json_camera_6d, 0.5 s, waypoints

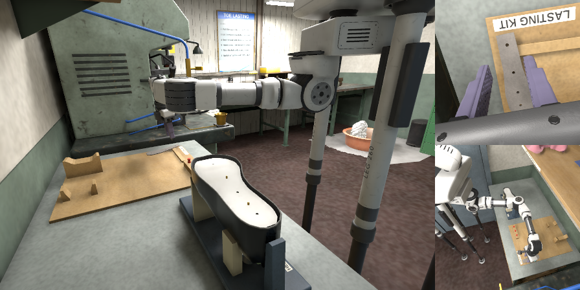R -209 -48 1004, 14 91 40, 49 29 -82, 37. Base. Camera 366, -3 -94 -34
{"arm": {"position": [-0.209, -0.048, 1.004], "rotation": [0.861, -0.310, 0.403, 0.489, 0.289, -0.823], "gripper": 0.037}, "base": [0.000, 0.000, 0.000]}

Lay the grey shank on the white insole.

{"arm": {"position": [-0.200, 0.000, 1.024], "rotation": [0.866, -0.318, 0.387, 0.480, 0.308, -0.821], "gripper": 0.037}, "base": [0.000, 0.000, 0.000]}
